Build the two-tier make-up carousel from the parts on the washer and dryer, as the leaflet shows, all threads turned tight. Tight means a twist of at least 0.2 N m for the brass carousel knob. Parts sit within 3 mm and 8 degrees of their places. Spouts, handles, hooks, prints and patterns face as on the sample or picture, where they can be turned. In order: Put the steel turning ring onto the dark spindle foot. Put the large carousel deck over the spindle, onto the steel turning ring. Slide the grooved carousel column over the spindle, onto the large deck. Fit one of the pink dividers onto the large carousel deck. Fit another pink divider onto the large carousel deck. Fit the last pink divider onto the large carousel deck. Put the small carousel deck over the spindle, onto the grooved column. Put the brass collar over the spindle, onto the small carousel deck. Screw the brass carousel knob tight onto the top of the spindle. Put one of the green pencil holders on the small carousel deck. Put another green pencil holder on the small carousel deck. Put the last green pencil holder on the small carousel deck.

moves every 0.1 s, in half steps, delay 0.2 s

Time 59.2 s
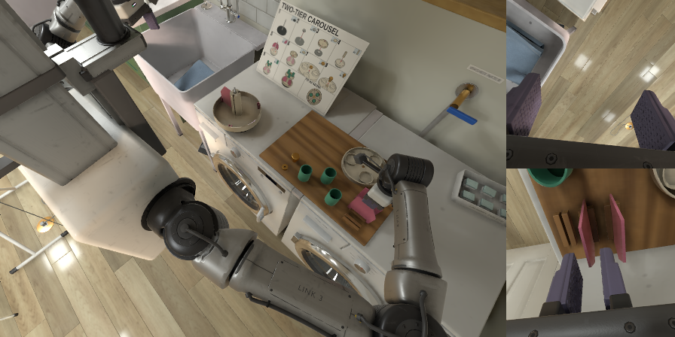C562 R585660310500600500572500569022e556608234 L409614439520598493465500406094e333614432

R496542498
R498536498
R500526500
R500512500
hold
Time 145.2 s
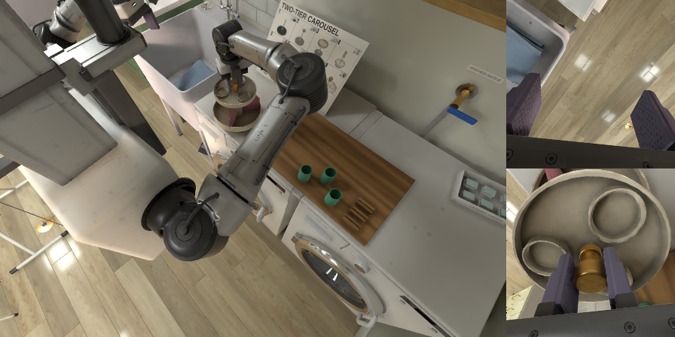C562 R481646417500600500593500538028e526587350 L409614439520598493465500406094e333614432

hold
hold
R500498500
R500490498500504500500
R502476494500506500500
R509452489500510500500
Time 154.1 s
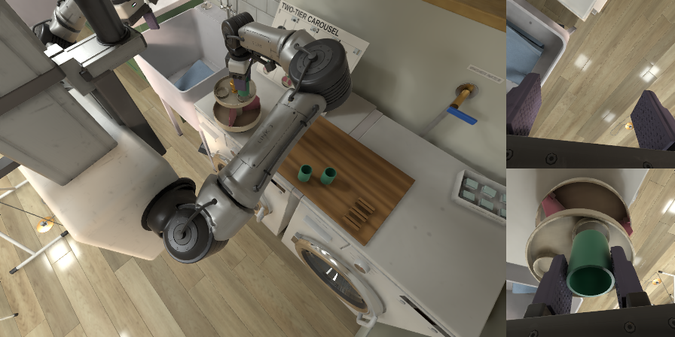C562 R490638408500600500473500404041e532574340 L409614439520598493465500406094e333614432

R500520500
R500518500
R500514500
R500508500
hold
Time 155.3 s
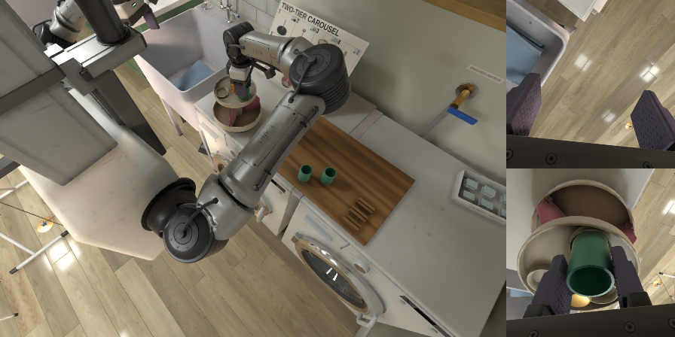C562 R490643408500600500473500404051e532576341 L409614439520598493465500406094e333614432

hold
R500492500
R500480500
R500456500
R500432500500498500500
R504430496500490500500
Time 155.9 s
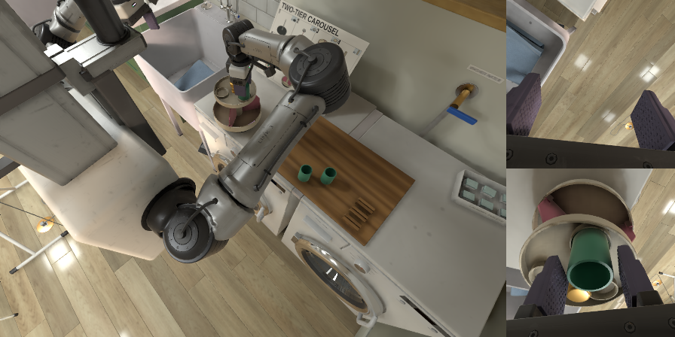C562 R490639408500600500473500404053e532574340 L409614439520598493465500406094e333614432

R511448489500480500500
R526478470500470500500
R544502447500464500500
R561522428498464500500
R568536421498468500500
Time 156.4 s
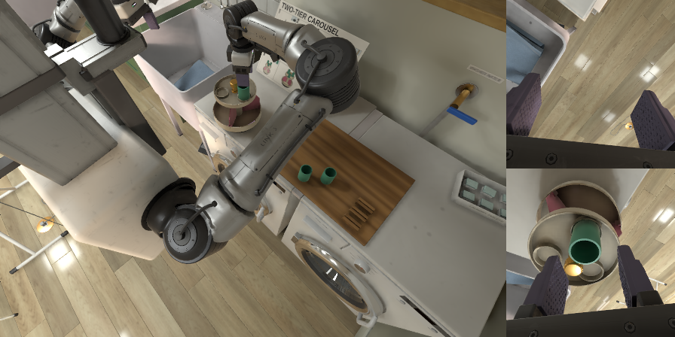C562 R495629402500600501492501400053e537570333 L409614439520598493465500406094e333614432

R570546419500470500506
R570552419500472500500
R570556419500470500500
R568554419500468500500e551532411
R568556419498468500500e545532411
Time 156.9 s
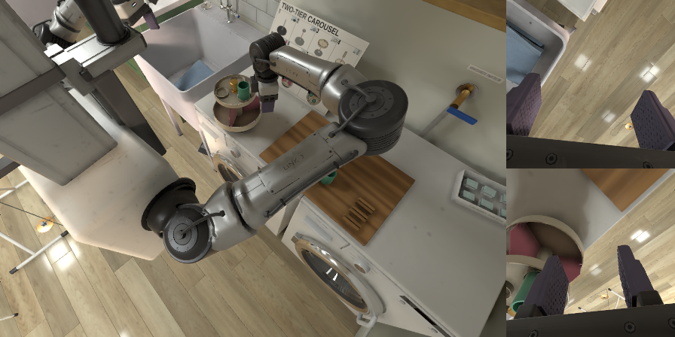C562 R512640382500600501519501402056e553578312 L409614439520598493465500406094e333614432

R568554419498468500500
R568554419498470500500
R568554419500474500500
R568556421500476500500
R568560421500474500500e515540403
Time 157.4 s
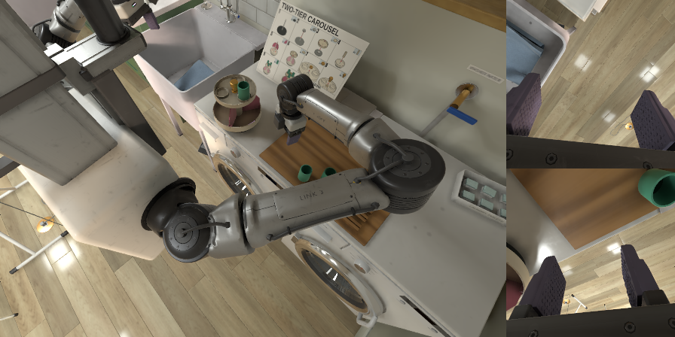C562 R530654361500600500545500411059e563588289 L409614439520598493465500406094e333614432

R561558430500472498500e508536416
R550550444500468498500e503528436
R533538462500472500500
R515524483500480500500
R504512496500488500500
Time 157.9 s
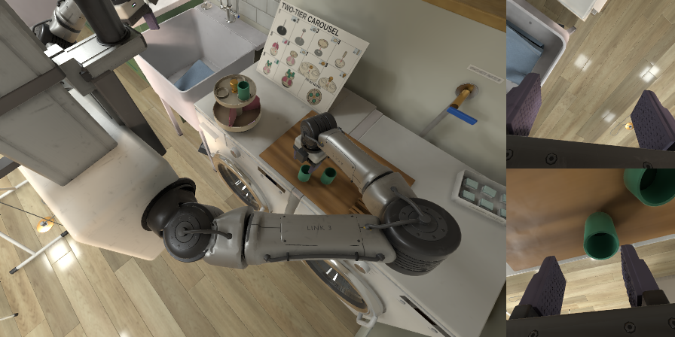C562 R543668344500600500566500425059e565597269 L409614439520598493465500406094e333614432

hold
R502500500
hold
hold
R500508500
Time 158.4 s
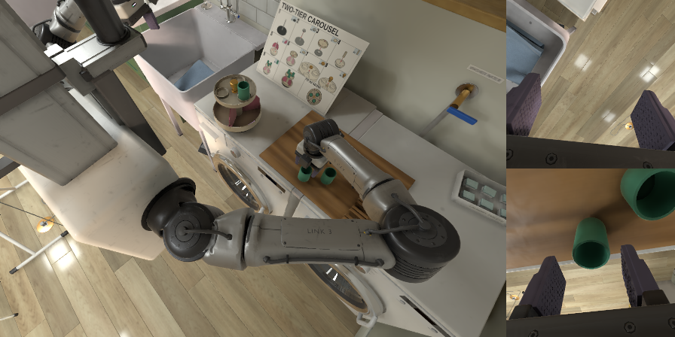C562 R544669344500600500570500428059e565598269 L409614439520598493465500406094e333614432

R500520498
R498536498
R498544498
R500538500
R500526500
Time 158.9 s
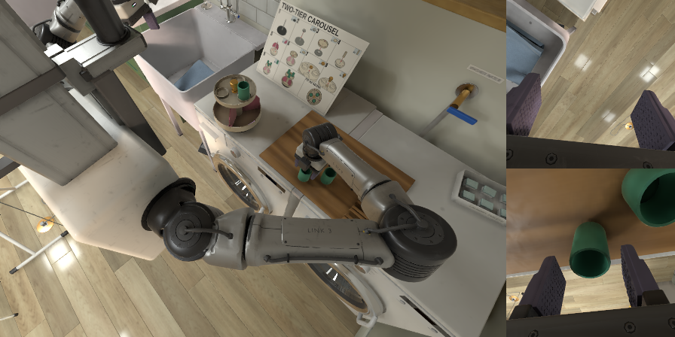C562 R544675343500600500570500428059e566600270 L409614439520598493465500406094e333614432

R500512500
hold
hold
R500500500500500500480
hold
hold
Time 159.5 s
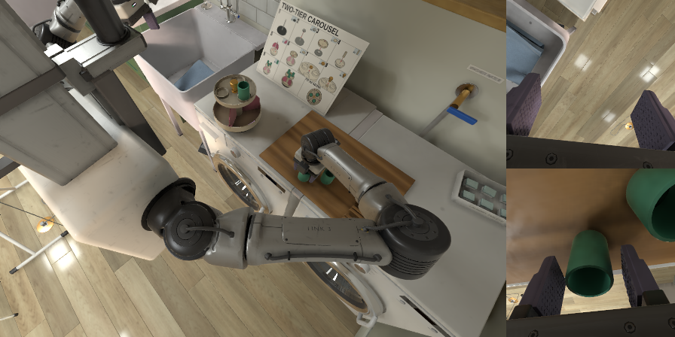C562 R544679343500600500570500428059e566602271 L409614439520598493465500406094e333614432

hold
hold
R500500500500500500496
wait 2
R500486500
R500470500
R500440500e495470492
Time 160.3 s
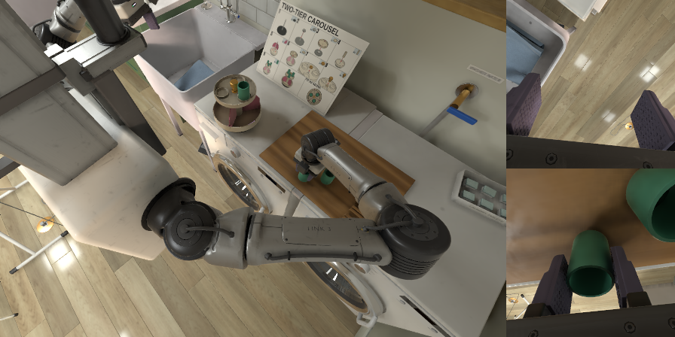C562 R544679343500600500570500428041e566602270 L409614439520598493465500406094e333614432

R500418500
R502396500
R500388500
R496384506
R491386513e490450505
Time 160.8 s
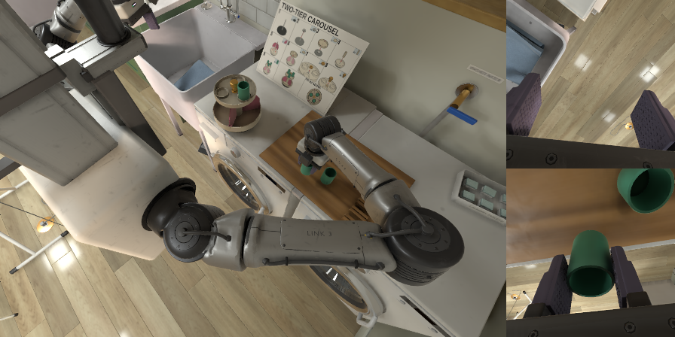C562 R544660343500600501570500428041e564593266 L409614439520598493465500406094e333614432

R482390527e488442525
R471398542
R458414559
R448432574
R440456586
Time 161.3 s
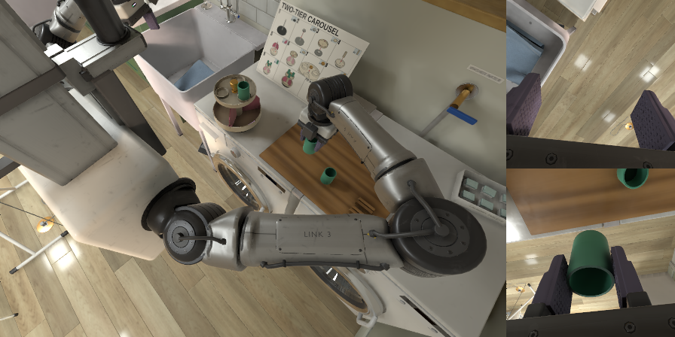C562 R539632350500600500570500428041e561580273 L409614439520598493465500406094e333614432

R435474592e474460606
R433490593500500500500e468466610
R433498595
R433502595
R433502595
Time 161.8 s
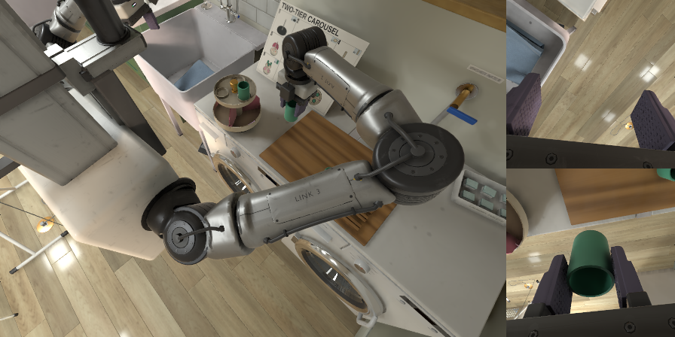C562 R524623372500600500570500428041e555571300 L409614439520598493465500406094e333614432

R433502595
R433504595
R433502595
R433502595e431502593
R433502595
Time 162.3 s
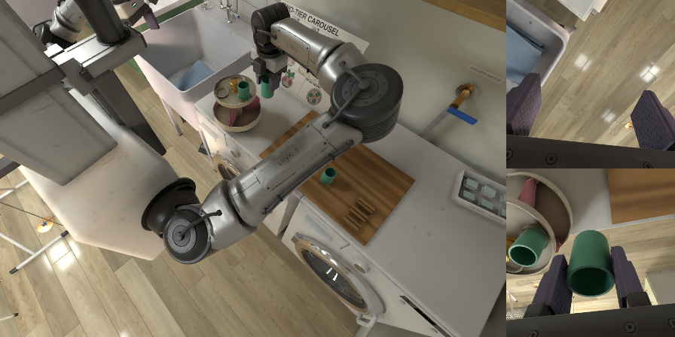C562 R506624397500600500570500428041e542571327 L409614439520598493465500406094e333614432

R435502595
R437504592
R442512584
R457534563
R473554542
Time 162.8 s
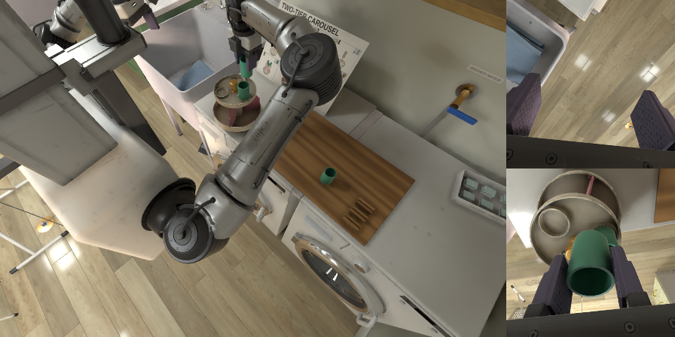C562 R489625421500600499570500428041e522574349 L409614439520598493465500406094e333614432

R489554519
R497540508
R502520502
hold
R500500498
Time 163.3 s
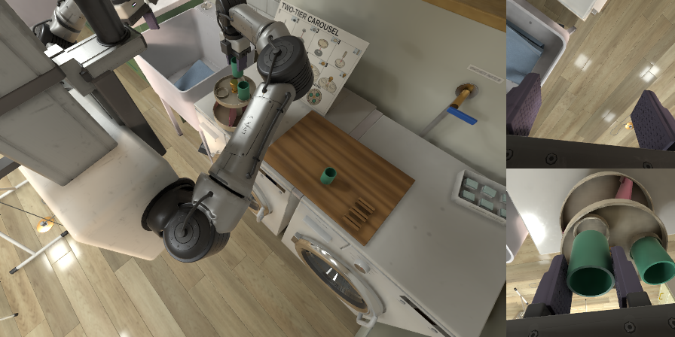C562 R484635429500600500570500428041e517581354 L409614439520598493465500406094e333614432

hold
hold
R500506500
R500516498
R500522498
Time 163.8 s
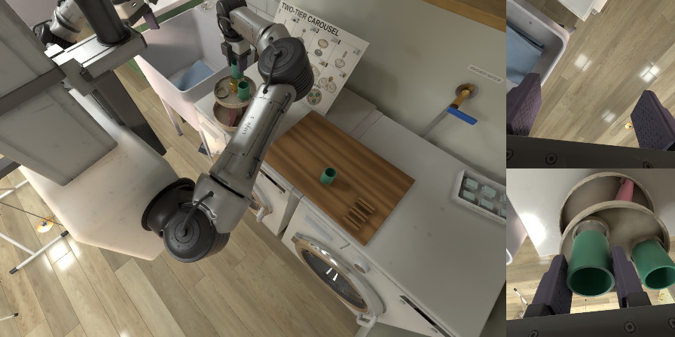C562 R484636428500600500570500428041e517581354 L409614439520598493465500406094e333614432

R502522498
R502522500
R500520500
R498518500
R500514500
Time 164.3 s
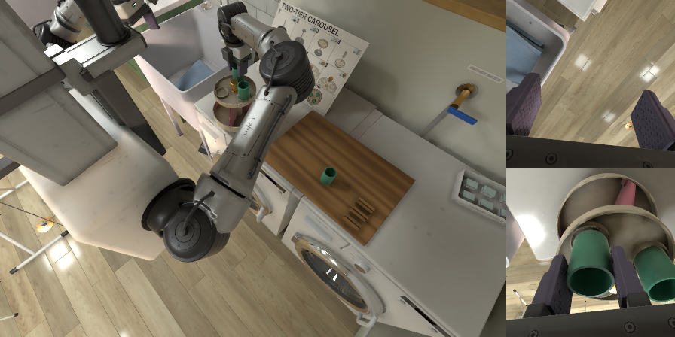C562 R484641428500600500570500428041e518584355 L409614439520598493465500406094e333614432

hold
hold
R500502500500500500512
hold
hold
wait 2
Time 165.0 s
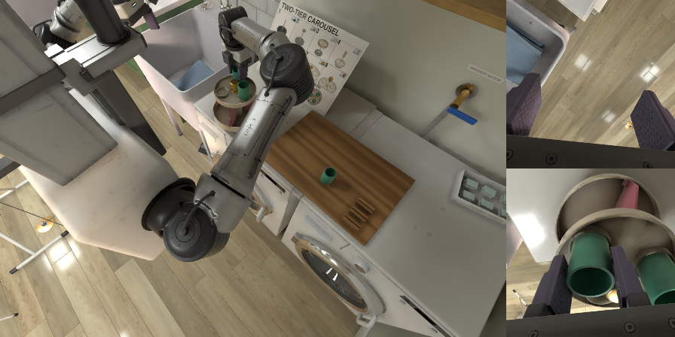C562 R484643428500600500570500428041e518585355 L409614439520598493465500406094e333614432

hold
R500498500
R500486500
R500472500
R500446500
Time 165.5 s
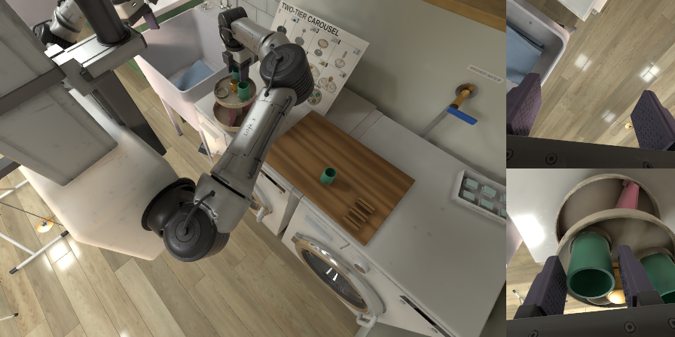C562 R484643428500600500570500428053e518585355 L409614439520598493465500406094e333614432

R502428498500496500500
R509434493500486500500
R517456481500476500500
R537480459500468500500
R559494436500466500500
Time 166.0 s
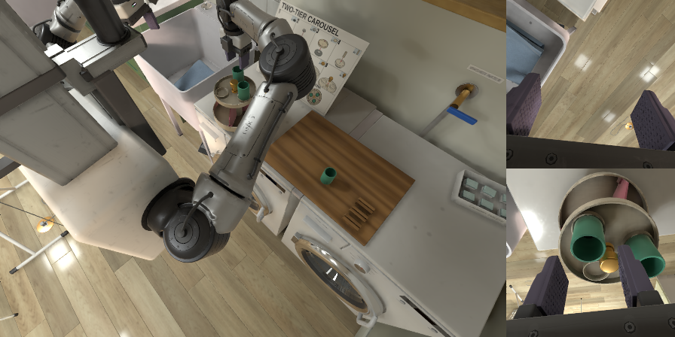C562 R486629426500600500576500435053e519578352 L409614439520598493465500406094e333614432

R574512423498468500500
R574522419498472500506e580498428
R574530417498474500500
R574532419500474500500
R576536419500472500500
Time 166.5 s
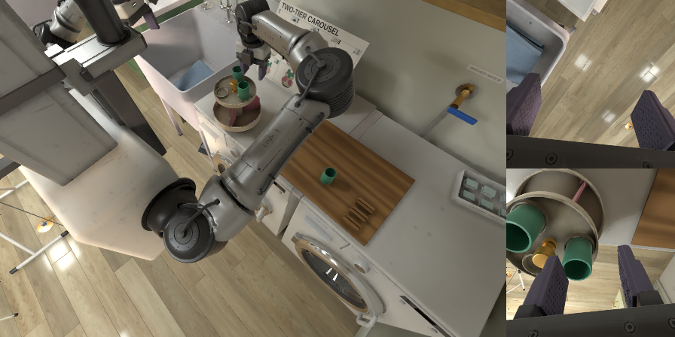C562 R503631408500600500590500457059e538577335 L409614439520598493465500406094e333614432

R574536419500470500500
R574536419498470500500
R574534419498470500500
R574534419500470500500e545522411
R574534419500470500500e541522407
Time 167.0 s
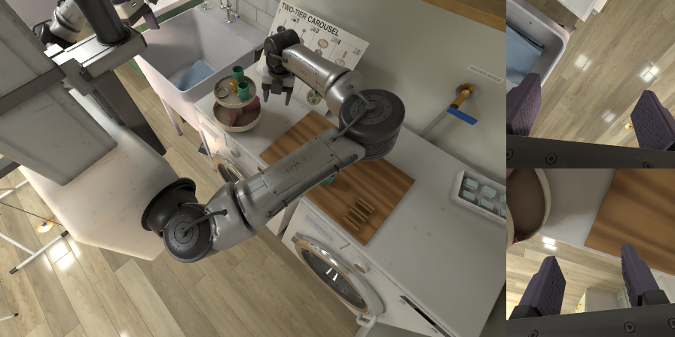C562 R522640387500600500598500482059e555583313 L409614439520598493465500406094e333614432

R574534419498470500500e535526408
R574534421498470500500e529528410
R574536419500472500500e523530407
R576534419500474500500e519532403
R574538419500476500500e513532407
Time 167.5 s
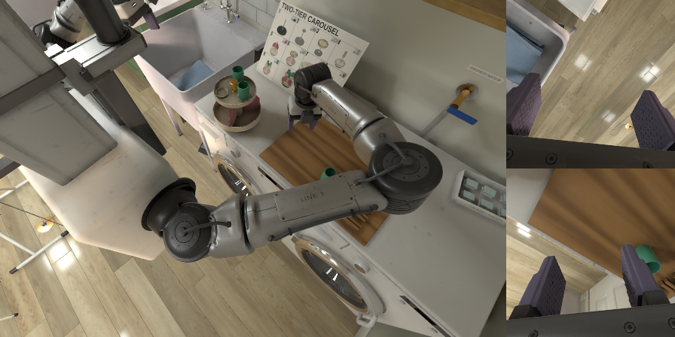C562 R541649366500600500600500509059e563590289 L409614439520598493465500406094e333614432

R574542421500476500500e506528412
R572546423500472500500e502532416
R568550427498470500500
R552554442498468500500
R537552461500470498500
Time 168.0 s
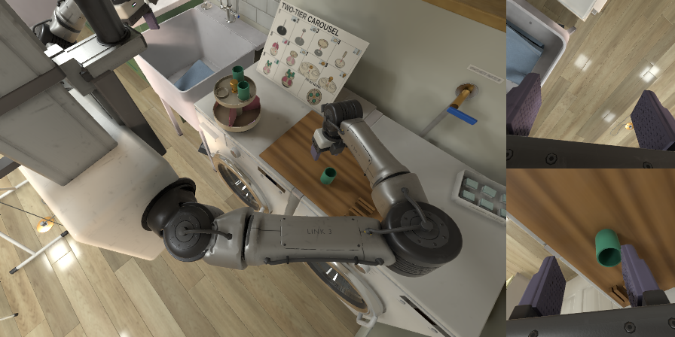C562 R559660346500600500595500532059e565598266 L409614439520598493465500406094e333614432

R520538479500476500500
R509524493500484500500
hold
R500504500
hold
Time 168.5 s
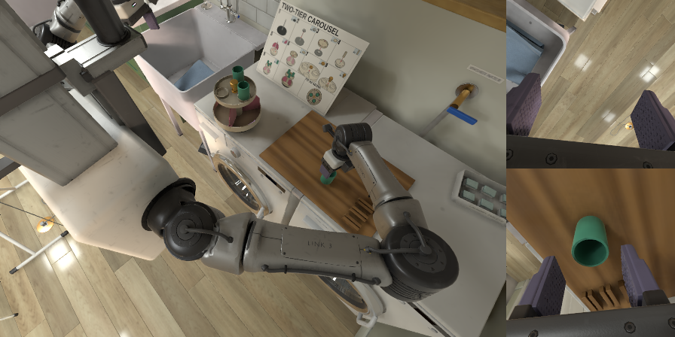C562 R564669341500600500587500549059e565603262 L409614439520598493465500406094e333614432

hold
R500510500
R500520500
R500536498
R500544498
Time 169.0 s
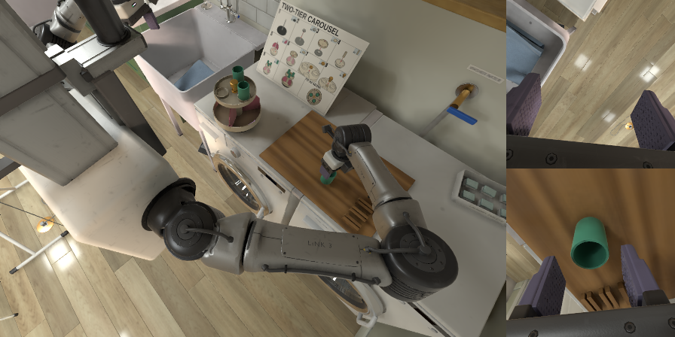C562 R564671341500600500587500549059e565603262 L409614439520598493465500406094e333614432

R500540500
R498526500
R500512500
R500504500
hold
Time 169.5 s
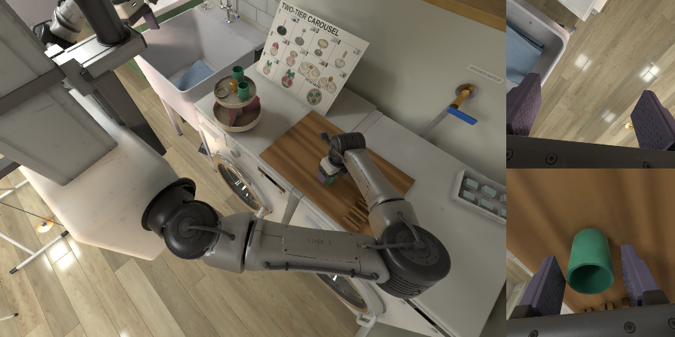C562 R564679340500600500587500549059e565606263 L409614439520598493465500406094e333614432

R500498502500500500479
R500500500
hold
hold
hold
hold
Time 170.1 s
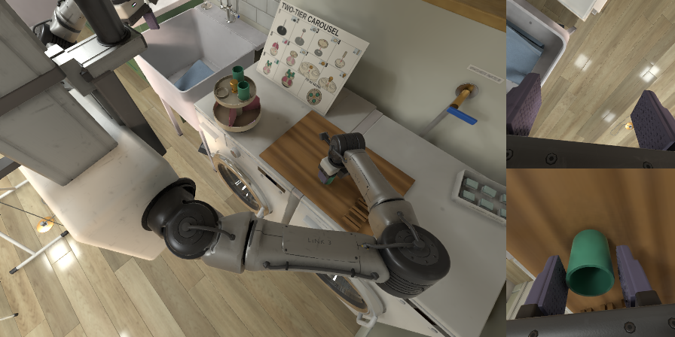C562 R564679340500600500587500549042e565606263 L409614439520598493465500406094e333614432

hold
R500500500500500500496
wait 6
R500486500e500490502
R500468500e498482496
R500438502e497474490
R500416500e495472484
R500392500500496500500
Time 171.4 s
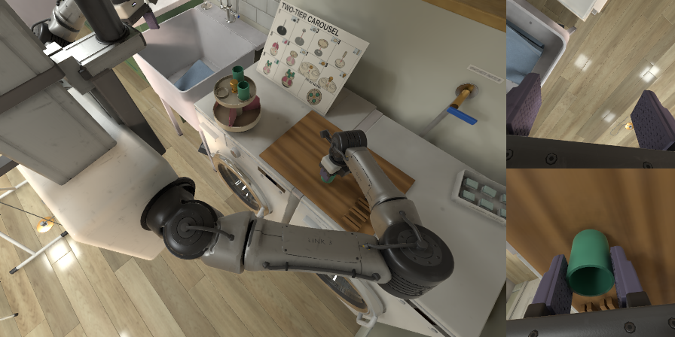C562 R564673340500600500587500549041e565603262 L409614439520598493465500406094e333614432

R500386500500492500500
R494382506500488500500
R485384511500484500500
R472390522500480500500e494452522
R457398533498478500500
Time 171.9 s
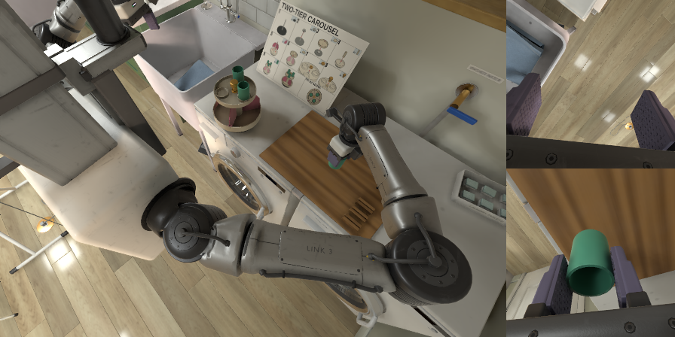C562 R563644341500600500583499555041e563595260 L409614439520598493465500406094e333614432

R439414546498478500500
R426434557500478500500
R415460566500478500500
R409476570500480502500e490460585
R404492573500482502500
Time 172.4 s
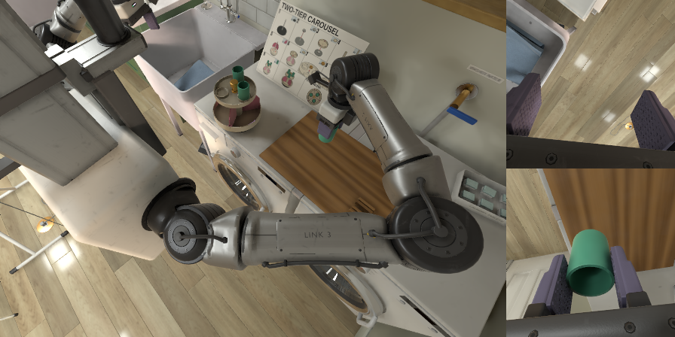C562 R547624353501600500571499571041e562583274 L409614439520598493465500406094e333614432

R405498571500484500500
R405504571500484500500
R405502571502484500500e473480596
R406502573502484502500e465480600
R406500573500484500500e459482599
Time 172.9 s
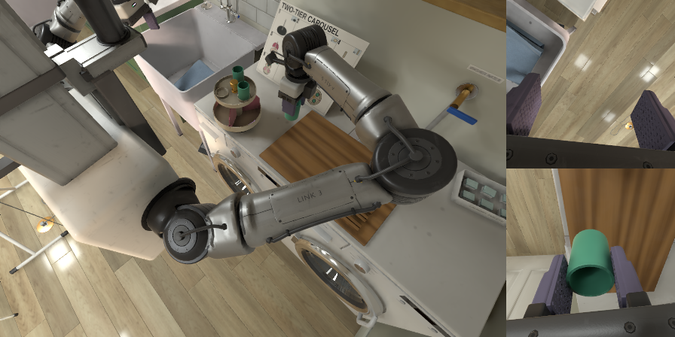C562 R523623372501600499559500580041e557576298 L409614439520598493465500406094e333614432

R404502573500484500500e453488601
R405502571500486500500e449490597
R407502571502488500500e443492594
R407502571502488500500e437496590
R407502571500486500500e431500587
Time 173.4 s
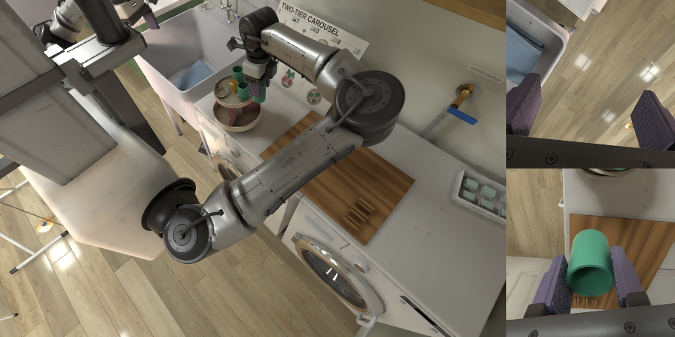C562 R499624391501600499548500587041e545573324 L409613439520598493465500406094e333614432

R405502571500484500500e426504585
R409502570502480500500e426508579
R415510564502478502500e429514569
R436532549500480502500
R460554531500484500500
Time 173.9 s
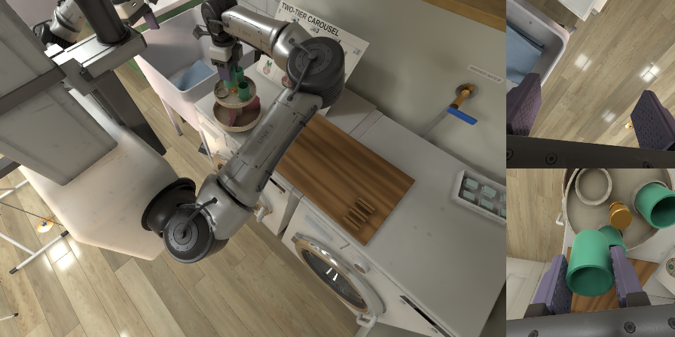C562 R475625408501600500534500594041e526574345 L409614439520598493465500406094e333614432

R481554515502490500500
R494542506502494500500
R500522502
hold
hold
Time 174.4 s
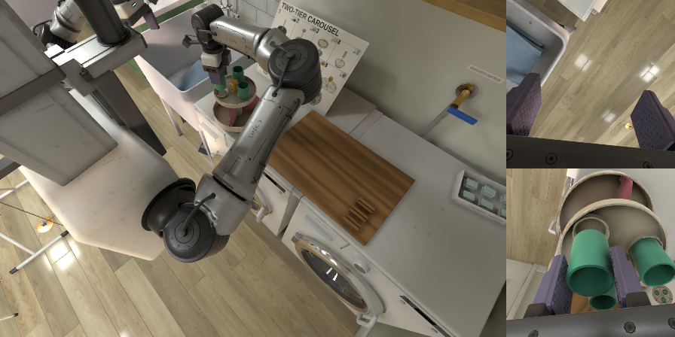C562 R469635413500600500526500597041e522581351 L409614439520598493465500406094e333614432

hold
R502506500
R502516502
R500522502
R500524502
R500522500
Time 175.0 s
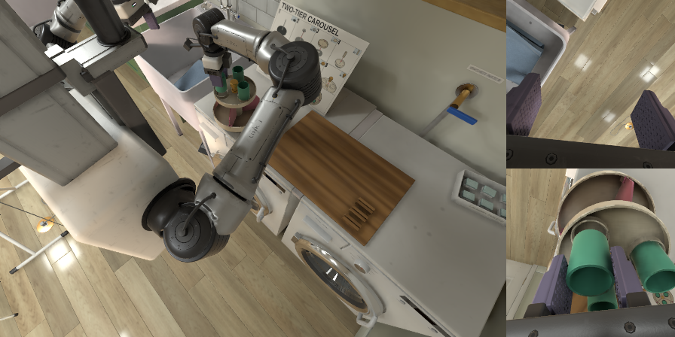C562 R469638413500600500526500597041e522582352 L409614439520598493465500406094e333614432

R500520500
R500516500
R500514500
hold
hold
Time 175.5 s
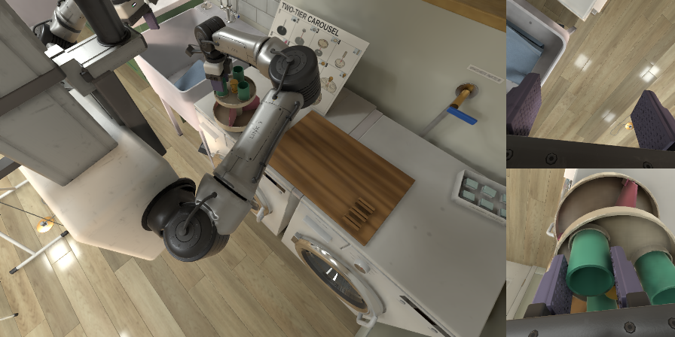C562 R470643413500600500526500597041e522585352 L409614439520598493465500406094e333614432

hold
R500502500
R500502500500500500512
hold
hold
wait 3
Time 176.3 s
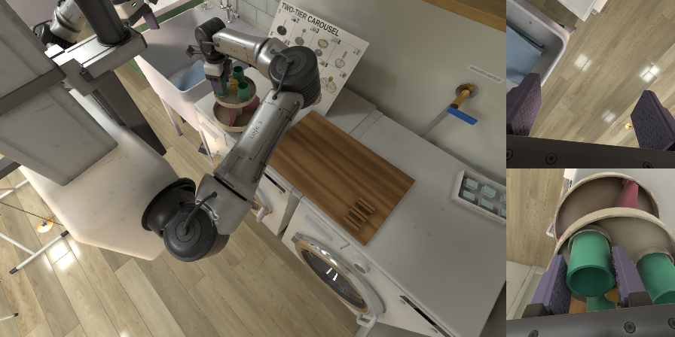C562 R470643413501600500526500597052e522585352 L409614439520598493465500406094e333614432

R500498500
R500488500
R500470500
R502442498
R509418493
R528414472
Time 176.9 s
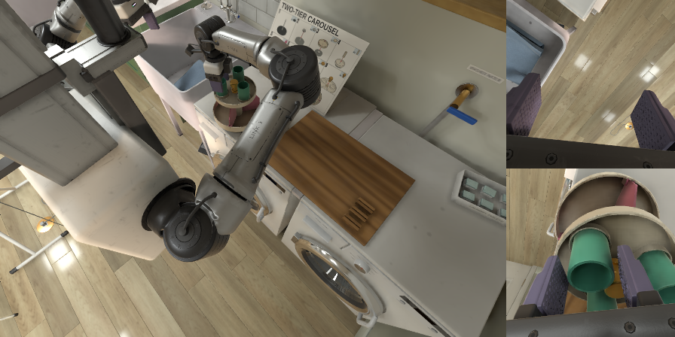C562 R469639413500600500526500597053e522582351 L409614439520598493465500406094e333614432

R548424451
R561446438e555462436
R561466436
R550484450
R533492466
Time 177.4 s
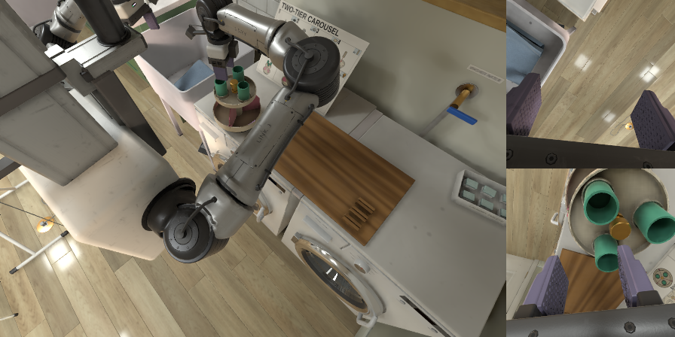C562 R479621403501600501526499596053e533572338 L409614439520598493465500406094e333614432

R515496485
hold
hold
hold
hold
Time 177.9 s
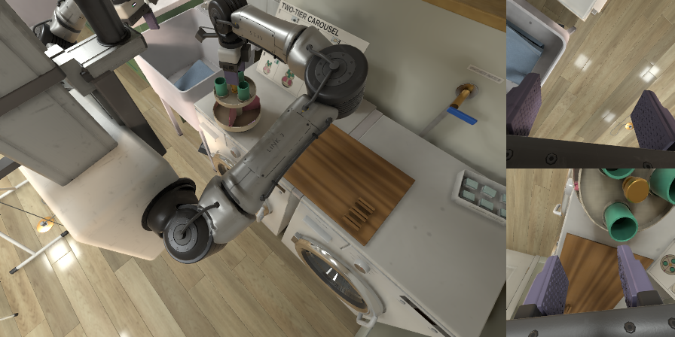C562 R485619397500600500526500597053e537572334 L409614439520598493465500406094e333614432

hold
hold
hold
hold
hold
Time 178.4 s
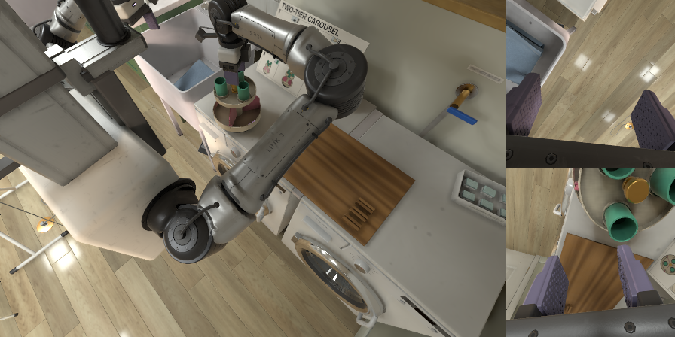C562 R485620397500600500526500597053e537572334 L409614439520598493465500406094e333614432

hold
hold
hold
hold
hold
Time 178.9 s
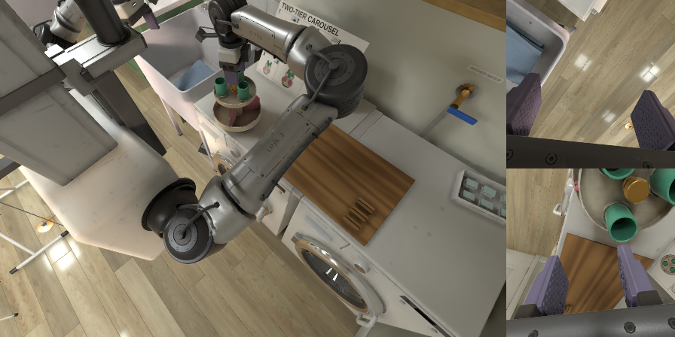C562 R485620397500600500526500597053e537572334 L409614439520598493465500406094e333614432

done
